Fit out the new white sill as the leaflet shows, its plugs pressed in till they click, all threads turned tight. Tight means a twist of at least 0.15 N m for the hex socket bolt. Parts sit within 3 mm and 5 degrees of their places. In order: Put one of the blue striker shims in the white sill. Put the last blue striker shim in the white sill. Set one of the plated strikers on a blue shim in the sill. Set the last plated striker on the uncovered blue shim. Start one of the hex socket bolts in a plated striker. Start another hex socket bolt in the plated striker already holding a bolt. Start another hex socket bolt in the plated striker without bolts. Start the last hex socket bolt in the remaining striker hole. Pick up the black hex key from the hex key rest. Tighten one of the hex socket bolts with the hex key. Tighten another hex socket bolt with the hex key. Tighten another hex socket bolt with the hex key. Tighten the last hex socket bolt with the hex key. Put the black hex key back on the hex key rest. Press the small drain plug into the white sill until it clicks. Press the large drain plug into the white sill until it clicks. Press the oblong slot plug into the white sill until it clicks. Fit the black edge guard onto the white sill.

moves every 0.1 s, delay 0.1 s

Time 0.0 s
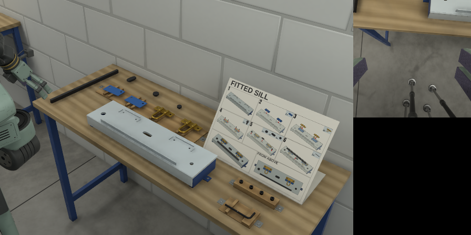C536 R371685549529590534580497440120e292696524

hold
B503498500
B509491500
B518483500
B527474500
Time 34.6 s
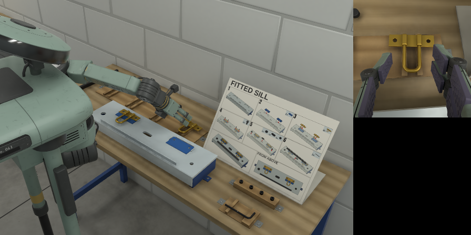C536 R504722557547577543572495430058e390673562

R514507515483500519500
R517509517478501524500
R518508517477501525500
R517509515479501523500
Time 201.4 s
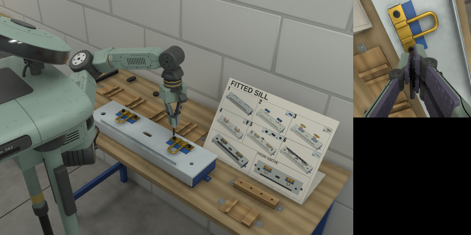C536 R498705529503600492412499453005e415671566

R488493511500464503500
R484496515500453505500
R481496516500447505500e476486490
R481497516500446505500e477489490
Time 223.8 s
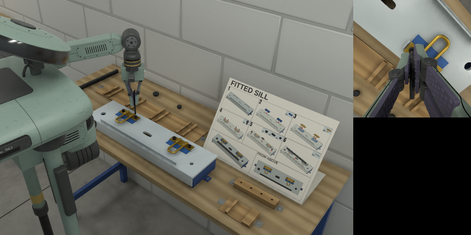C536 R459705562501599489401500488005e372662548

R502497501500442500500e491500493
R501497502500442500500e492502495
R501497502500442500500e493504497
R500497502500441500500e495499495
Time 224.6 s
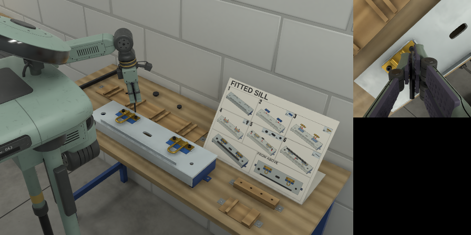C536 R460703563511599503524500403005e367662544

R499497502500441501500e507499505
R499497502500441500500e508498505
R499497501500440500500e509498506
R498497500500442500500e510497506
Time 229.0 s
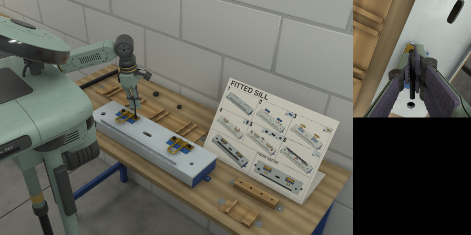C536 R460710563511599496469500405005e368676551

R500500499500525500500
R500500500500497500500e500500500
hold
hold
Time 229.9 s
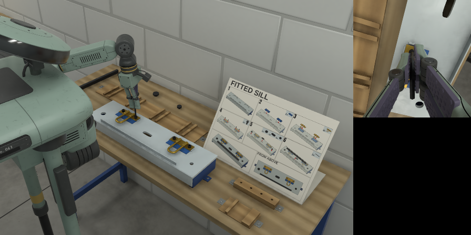C536 R460710563510599495455500411005e368675551

R499500499500516500500
R499500500499510500500
R500500500499505500500
hold
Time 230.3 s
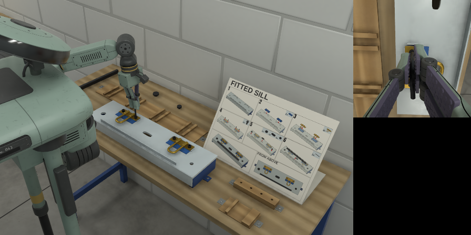C536 R460710563509599493436501423005e368674551

hold
R500500500499493500500
R500500500499486500500
R500500500499489500500
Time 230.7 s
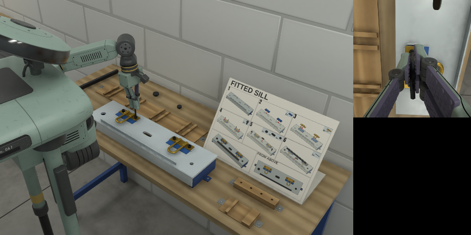C536 R460710563509599493438500421005e368674551

R500500500
hold
R500500500500499500500
hold
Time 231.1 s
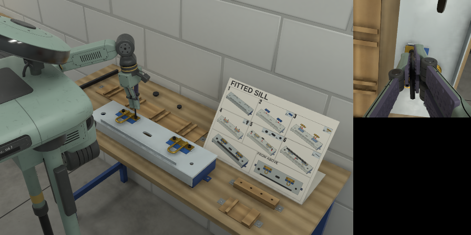C536 R460710563510599494446500416005e368673550

hold
R500491500
R499483501500502500500
R496481503501510501500
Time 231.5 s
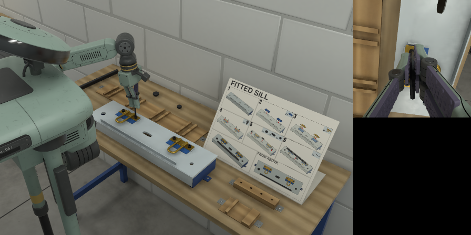C536 R460708563510599494447500415005e368672550

R493486505501519501500e503497501
R488490509501531501500e501494498
R484492512501541501500e498491495
R482494514501547501500e498492495
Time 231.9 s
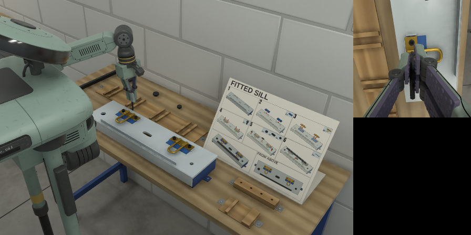C536 R456702566507599492422500438005e369670549

R482495514500548501500e499493496
R481494515500549501500e499491495
R482493514499547500500e500494497
R485495511498540500500e500492496
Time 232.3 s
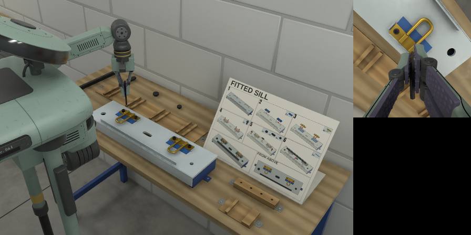C536 R448699572499599490400500501005e368667548

R490498508498529500500e501494498
R494502505500517500500
R497505502500508500500
R499505501
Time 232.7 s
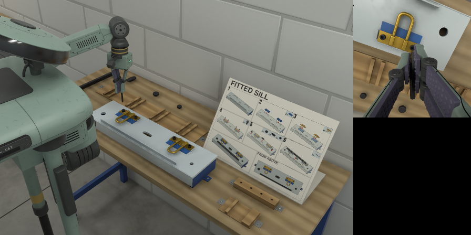C536 R444699575496599489407500537005e368665547

R500502500500501500500
hold
hold
R501508500
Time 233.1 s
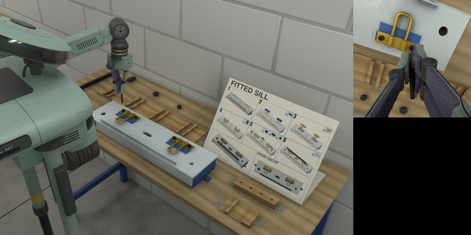C536 R444700575496599489408500538005e368666547

R501515499500501500500
R501519499e496500497
R500518500e496491492
R499515500e497492493
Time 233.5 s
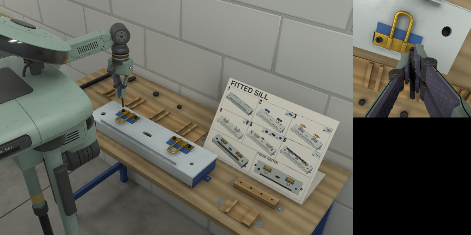C536 R445706575495599489408500539005e367668547

R500511500
R500505500
hold
hold
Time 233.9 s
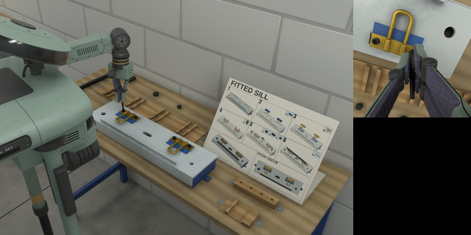C536 R444710575496599489408500539005e366666545

R500501500500500500523
hold
hold
hold
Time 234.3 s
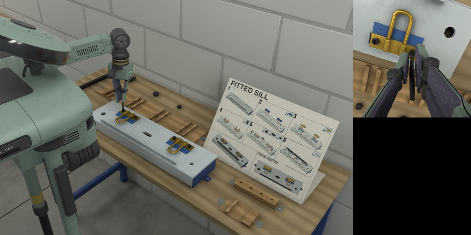C536 R444710575496599489408500539012e366666545

hold
hold
hold
hold
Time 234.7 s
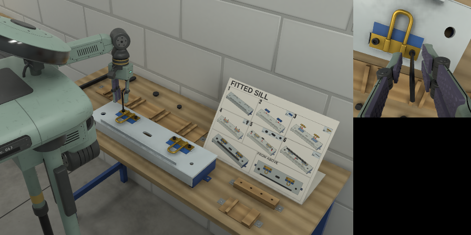C536 R444710575496599489408500539029e366666545

hold
hold
hold
R500487500500500500471
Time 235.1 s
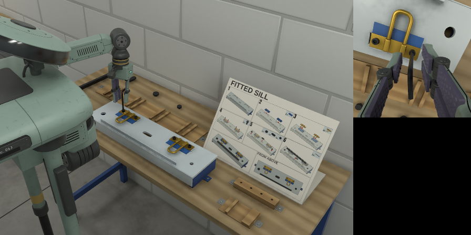C536 R444710575496599489408500539029e366666545

R500475500
R500466500
R500468500499499499506e505492500
R498477501498493496500e498500499
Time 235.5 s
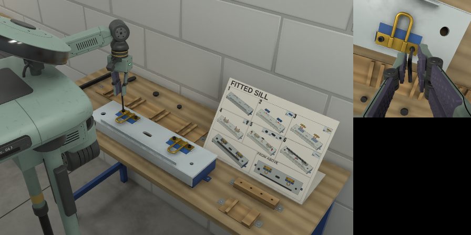C536 R444702574496599489408500539016e367663545

R496490502496486491500
R493499503493476485500
R493503504488470481500
R492504504483466479500
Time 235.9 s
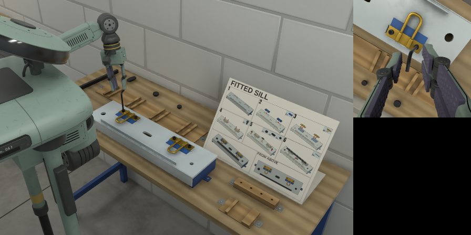C536 R443696575515597483403517515029e363666542

R491504505480465478500e468532477
R490503505476466479500e471533477
R490503505473469481500e475534478
R490503505469471481500e479535480
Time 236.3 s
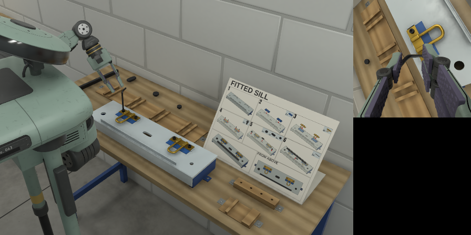C536 R440697577549583473414539467029e350679534

R491503505467475482500
R490502505464478483500
R490503505463481484500
R491505504467486486500e492531486
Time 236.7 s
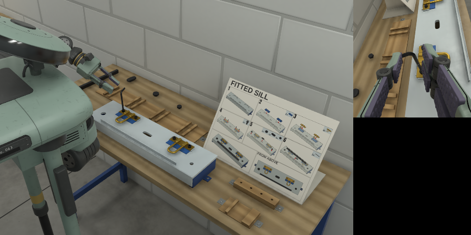C536 R435698579578551465446529421029e343694527

R493510503473490489500e495526489
R496521501482494493500e497525491
R501531500491498496500e499525493
R511531495497500498500e501519497
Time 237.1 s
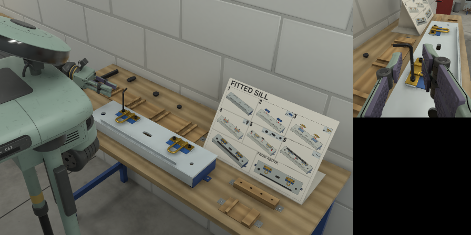C536 R432705580591522464463501407029e340706522

R521525492
R524517491
R520509492500500501471
R512503495
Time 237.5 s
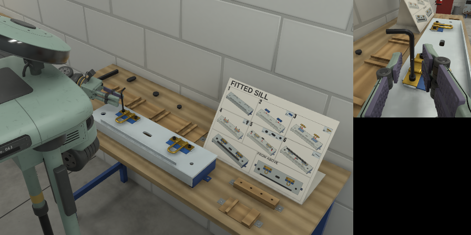C536 R440714577591520463462500407029e341713522

hold
hold
hold
hold
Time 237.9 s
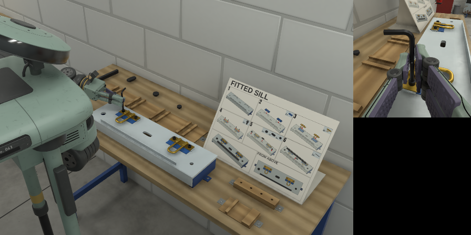C536 R442714576591521463462500407007e341713522

hold
hold
hold
hold
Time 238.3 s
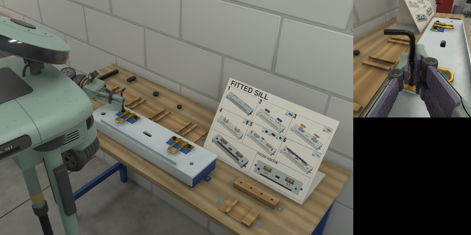C536 R442714576591521463462500407006e341713522

hold
hold
Re501508499
Re505523500
Re510535502
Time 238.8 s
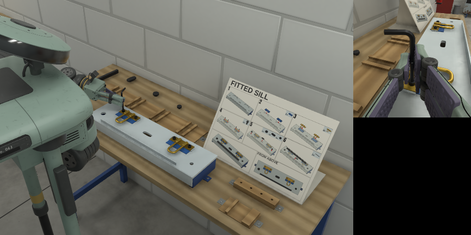C536 R442714576591521463462499407006e341714522

Re513539502
Re516539503
Re518538504
Re520537504
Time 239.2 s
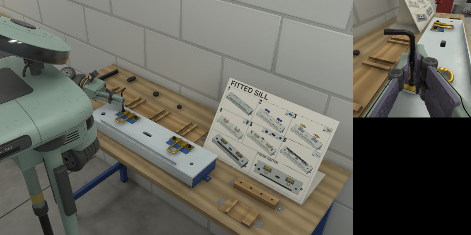C536 R442714576591521463462500407006e346729523

R500500500e522534505
Re524532505
R500498500e523526506
R500490500501500500500e512510507
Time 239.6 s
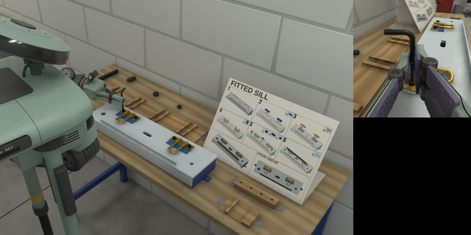C536 R442714576591521463463500407006e355743525

R501482499503500503500
R504481495507500510500
R507485492512501517500
R510488489516502525500
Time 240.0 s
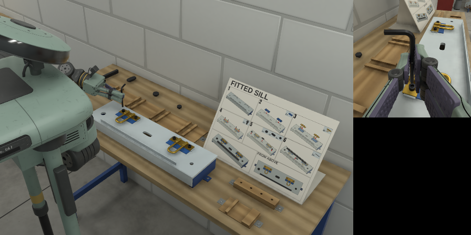C536 R443709576589529465463502407006e357741529

R511487487520503531500
R511487485521503534500
R512487485520504533500
R514488482519505533500e510419521
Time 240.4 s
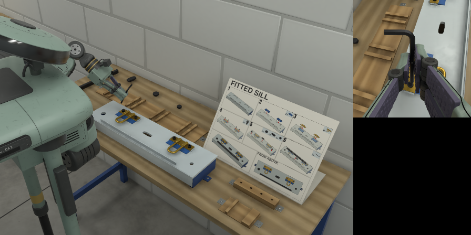C536 R447703571567569475457510410006e352715538

R517490479517505531500e519419518
R522492473516505529500e530424518
R527494467514505527500
R533499462511504522500
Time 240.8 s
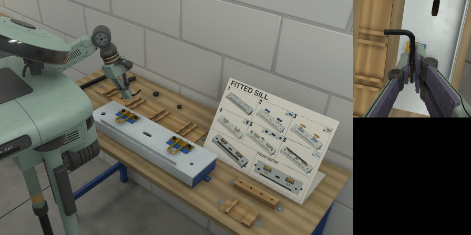C536 R454699562528596494446510417006e360682546

R537502457508503518500
R540506454505502512500e558463518
R541508453503502507500
R542511452501502504500e562486518
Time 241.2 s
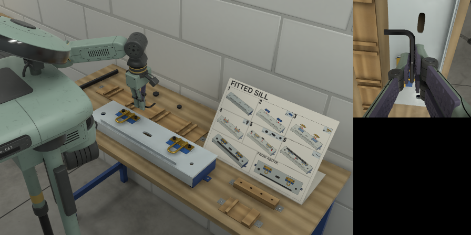C536 R469700544500600507440506420006e382660553

R544512450500501502500e571500522
R544513451500501501500e574506519
R544513451499501501500e578507512
R544512450499500502500e579503502
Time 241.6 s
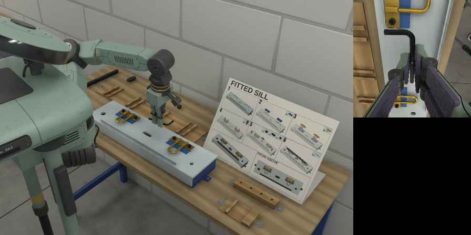C536 R486704524495599510438504422006e410656560

R544513450500500501500e581509496
R545513450500501501500e578506487
R544513451500501501500e572504480
R545512450500501502500e574511475
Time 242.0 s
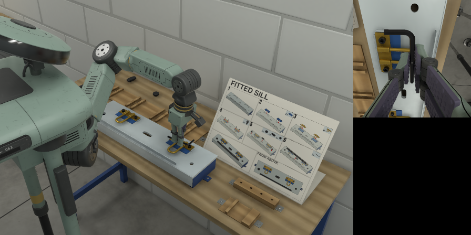C536 R504710504492599511437503422006e443658558

R545513449e570515470
R544514450500501501500
R544513450500501501500
R544513451500501502500
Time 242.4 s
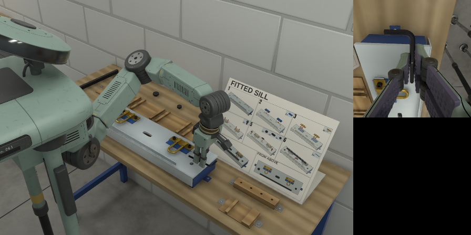C536 R522715482489599512436502423006e472661545

R544513452
R544514452500501501500
R540515455500501501500
R530520467500500501500e526512461
